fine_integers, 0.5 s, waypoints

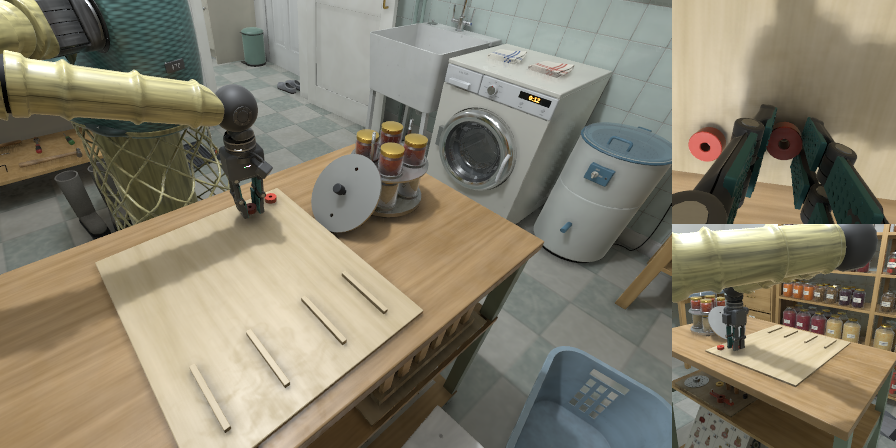R 640 -179 45, 0 0 -100, -39 -92 0, 26. Base. Camera 1171 -624 565, -41 64 -65, 82 57 3
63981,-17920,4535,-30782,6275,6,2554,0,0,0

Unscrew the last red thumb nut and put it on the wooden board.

64001,-17908,3328,-30771,6257,-14,2034,11,5,-1
